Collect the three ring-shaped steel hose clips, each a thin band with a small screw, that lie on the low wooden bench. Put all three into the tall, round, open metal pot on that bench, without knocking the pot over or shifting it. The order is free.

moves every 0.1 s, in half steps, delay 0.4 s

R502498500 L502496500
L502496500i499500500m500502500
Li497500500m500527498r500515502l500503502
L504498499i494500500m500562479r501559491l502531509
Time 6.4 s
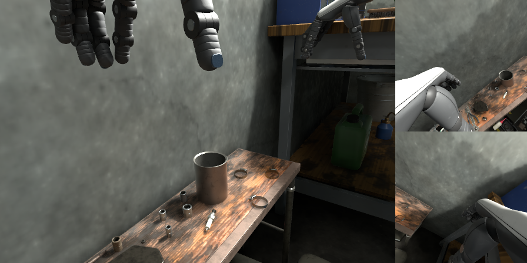C521 R604526465501600500426501567136t521485675i530648677m506649678r482650673l460647646e733453484 L488505329501600500574499433136t521515675i530352677m506351678r482350673l460353646e550472208

Li493500499m502575446r502582458l509576494
Lm503551441r503566425l510584453
Lm502520461r502527443l505547435
Lm501504486r501505474l502510452
Lm501501491r501500496l500499485
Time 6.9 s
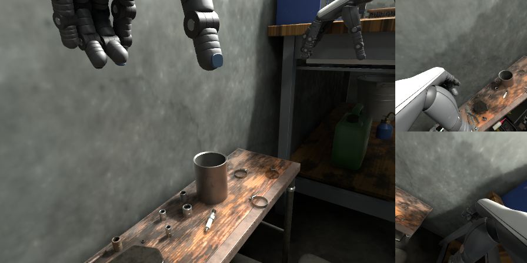C521 R604526465501600500426501567136t521485675i530648677m506649678r482650673l460647646e733453484 L488505329501600500574499433108t521516675i524353677m506419651r483416658l464397654e550472208

Li500499500r501500493l501500494
L507502505500498500500t500497501i500502500r500499494
L514508512500496500500t500493501i500506500
L523518522500494502500t500490501i500508500
L528530529500490502500t500490500i500509500
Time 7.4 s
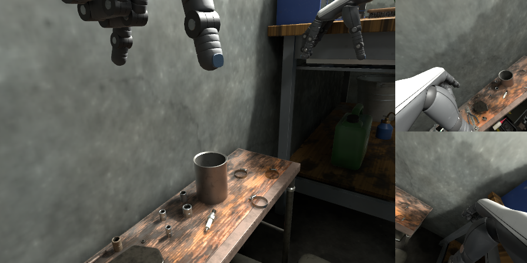C521 R604526465501600500426501567136t521485675i530648677m506649678r482650673l460647646e733453484 L488505329501600500574499433097t521516675i522357678m509438607r486443598l470445588e550472208

L533544536500486502500t500490500i500509500
L536554540500480502500t500490500i500510500
L537562544500476502500t500490500i500510500
L539566547500474502500t500490500i500510500
L537568544500472502500t500490500i500510500
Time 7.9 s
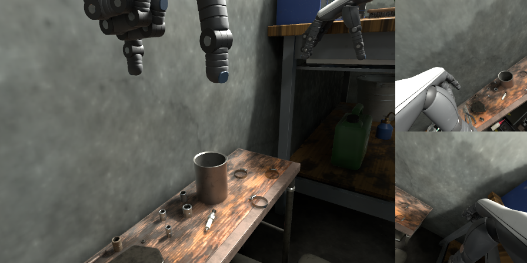C521 R604526465501600500426501567136t521485675i530648677m506649678r482650673l460647646e733453484 L492510334500600500578500437078t522503677i522368678m509439606r486443594l470445585e549476210

L538568542500470502500t500489500i500510494
L536568540499470504500t500490497i500511487
L536566540499470504500t500490492i501509483
L534564538497470504500t500490484i501508486
L532560538498468502500i501508492
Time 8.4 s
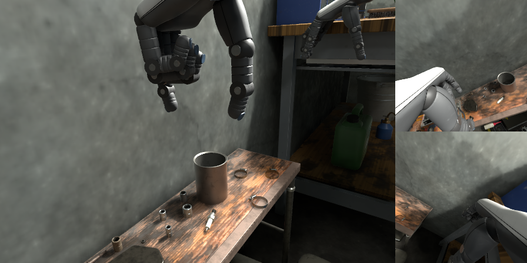C521 R604526465501600500426501567136t521485675i530648677m506649678r482650673l460647646e733453484 L501526344499600500590501456054t522487677i522385678m509439606r486443594l470445585e550492222

L531560537498468502500i501509497
L531558537500468502500t501496493i501510499
L529560535499470504500t502493495i501505500
L529558535499470504500t502491496i501505500
L529558535498470502500t501491499i500504500e525544573
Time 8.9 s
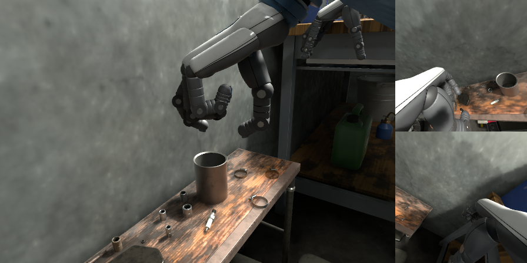C521 R604526465501600500426501567136t521485675i530648677m506649678r482650673l460647646e733453484 L510544355497600500599503484028t522471660i524404657m509439606r486443594l470445585e556513241

L531558537498468502500t501493500e526540575
L531558537497468504500t501497500
L532560538499470504500t500498500i500501500
L532560538500470502500t500497500
L532562538500470502500t500500499
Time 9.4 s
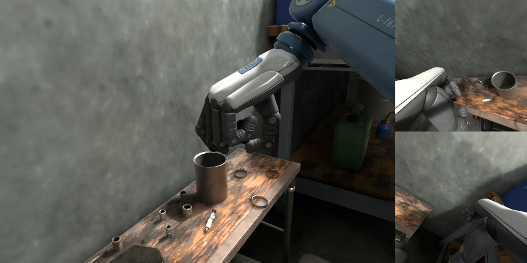C521 R604526465501600500426501567136t521485675i530648677m506649678r482650673l460647646e733453484 L517559364495600498599505511012t524459655i525412657m509439606r486443594l470445585e563525258

L532562540500470502500t501497498i501505498m500499498r500500498l500500498
L534564542500470502500t500499500i500501500m500499500r500500499l500499500e540526579
L535566544500470502500t500498500i500502499m499500500l501500500e542522582
L537568546499470504500t500499501i500498501r500500501l500500501e545520584
L537564546499474504500
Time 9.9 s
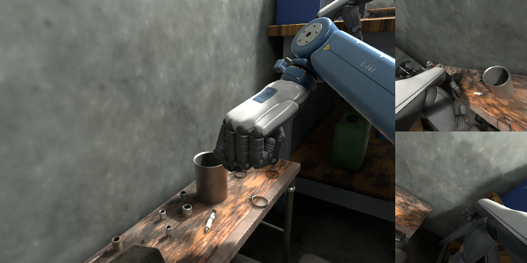C521 R604526465501600500426501567136t521485675i530648677m506649678r482650673l460647646e733453484 L524573373494600497594506535009t524456654i525413657m509439606r486443594l470445585e571533273

L537560544500476502500
L532552540500482502500
L529544535502486502500
L522534526502490502500
L517526519502492500500
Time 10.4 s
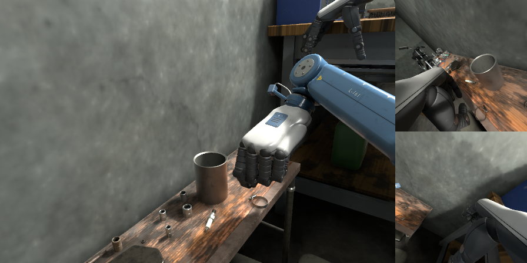C521 R604526466501600500426501567136t521485675i530648677m506649678r482650673l460647646e733453484 L533591386493600494581509559007t525454655i526413657m508438605r486443594l469444585e585540296

L509516509
L504506503500498500500
hold
hold
hold
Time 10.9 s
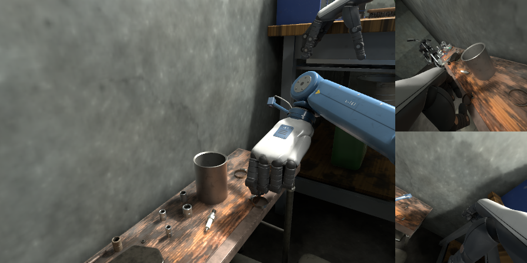C521 R604526466501600500426501567136t521485675i530648677m506649678r482650673l460647646e733453484 L539600392493600494575509566007t525454655i526413657m508438605r486443594l469444585e592541305

hold
hold
hold
L498496498
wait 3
L500500498
L498504498
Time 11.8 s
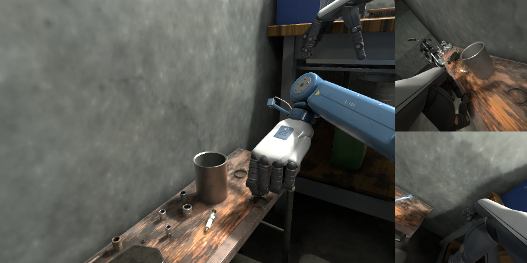C521 R604526466501600500426501567136t521485675i530648677m506649678r482650673l460647646e733453484 L539600392493600494575509566007t525454655i526413657m508438605r486443594l469444585e592541305

L498508500502500498500
L498510500
L498508502
L496508499
L496508501
L498510500
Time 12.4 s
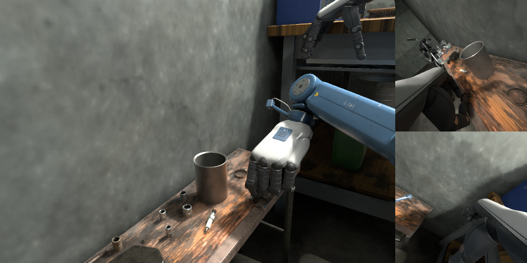C521 R604526466501600500426501567136t521485675i530648677m506649678r482650673l460647646e733453484 L538602392494600495575508566007t525454655i526413657m508438605r486443594l469444585e592541305

L498510500e495496507
L498510500
L498510500
L500510498
L500510498
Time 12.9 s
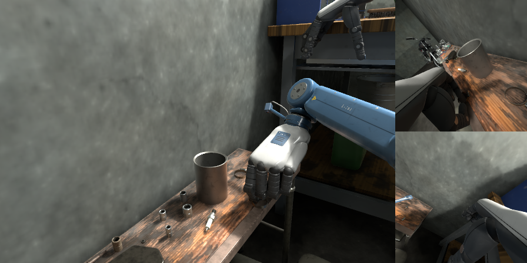C521 R604526466501600500426501567136t521485675i530648677m506649678r482650673l460647646e733453484 L537605393494600495575508566007t525454655i526413657m508438605r486443594l469444585e592541306

L500510498
L500510498
L500498498i499499500
Lt500501500
hold
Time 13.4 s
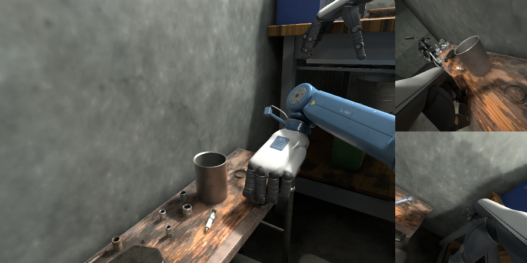C521 R604526465501600500426501567136t521485675i530648677m506649678r482650673l460647646e733453484 L537607393494600495575508566006t525453655i526414657m508438605r486443594l469444585e592541307

hold
hold
hold
Lt500499500i500501500
Lt500496500i501504500
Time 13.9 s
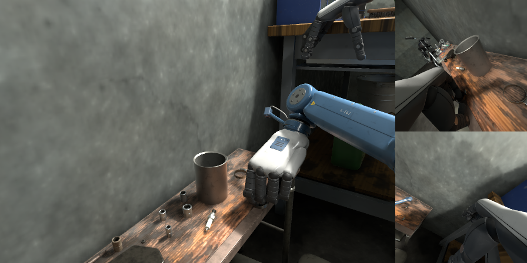C521 R604526465501600500426501567136t521485675i530648677m506649678r482650673l460647646e733453484 L537607393494600495575508566007t525454654i525413656m508438605r486443594l469444585e592541307

Lt500495500i501505500
Li501505500
Lt500497500i500505500
Lt500497500i500505500
Lt500497500i500505500
Lt500497500i501505500
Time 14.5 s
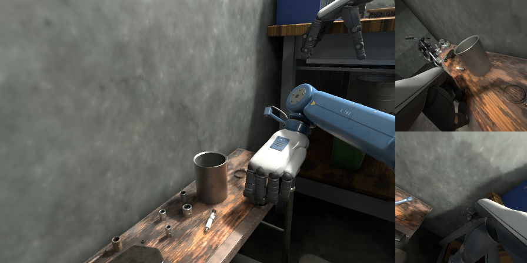C521 R604526466501600500426501567136t521485675i530648677m506649678r482650673l460647646e733453484 L537607393494600495575508566001t525450654i526417657m508439605r486443594l469444585e592541306

Lt500496500i501505500
Lt500496500i501501499
Lt500500499i500502499
Lt500497498i500505497m500500498r500500498l501500498
Lt501494496i501509495m501500495r500500496l501499496
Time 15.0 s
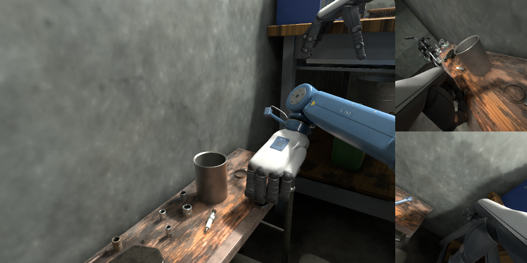C521 R604526466501600500426501567136t521485675i530648677m506649678r482650673l460647646e733453484 L537607393494600495575508566000t525445655i527424658m508439605r486443594l469444585e592541306

Lt502491495i502510494r500500496
Li502509495m500500495r500500496l501499496
L500494498t502491496m500500496r500500496l501499497
L500490498t501494498i500505498m500500496r500499496l501499497
L500486498t501495498m500500496r500499496l500499497
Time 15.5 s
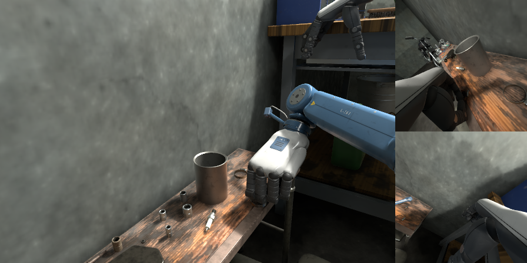C521 R604526466501600500426501567136t521485675i530648677m506649678r482650673l460647646e733453484 L537607393494600495575508566000t524444654i527426656m509438601r486443590l470443581e592541307

L500482498m500500496r500499496l500499497
L500472498500502500500m500500496r500499496l500499497
L498458498500506498500m500499496r499499496l500499497
L496440497503514492500
L494424497504520488500i501506497m500498498r499498498
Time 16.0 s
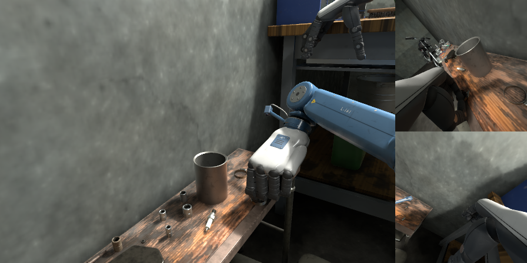C521 R604526466501600500426501567136t521485675i530648677m506649678r482650673l460647646e733453484 L537605393494600495575508566000t524444654i527426657m509438594r486442584l470442576e592541306

L488412496504526486500t502493497i501507496l500500499e456486469
L484410497507530483500t502492496i501508495r500498499e448480469
L476412500507534481500t502491496
L469416503507534481500t502491495i502509495
L458424509507534481500
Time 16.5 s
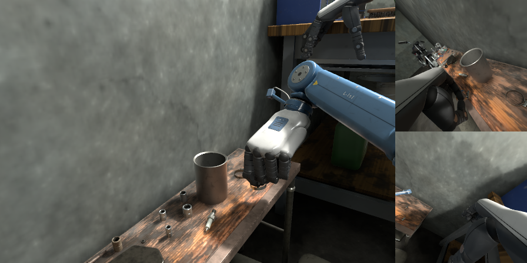C521 R604526465501600500426501567136t521485675i530648677m506649678r482650673l460647646e733453484 L537590393499600497583502556000t524444654i527426657m509436589r485440580l469441573e586539301

L449432514507534481500
L434444520509534483500
L424458522509532483500e444456507
L420480522506528485500
L422496522508524487500
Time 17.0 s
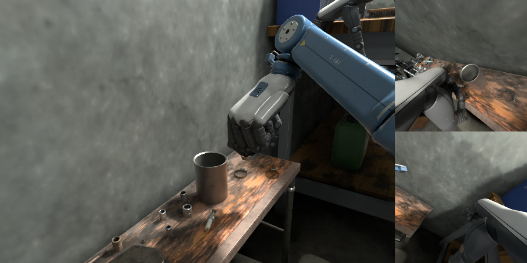C521 R604526466501600500426501567136t521485675i530648677m506649678r482650673l460647646e733453484 L530572395514599501594487532000t524444654i527426657m509436589r486439579l469441572e576535296

L443516515508516491500
L462526508507510495500
L484524501
L494512497502502502500
hold
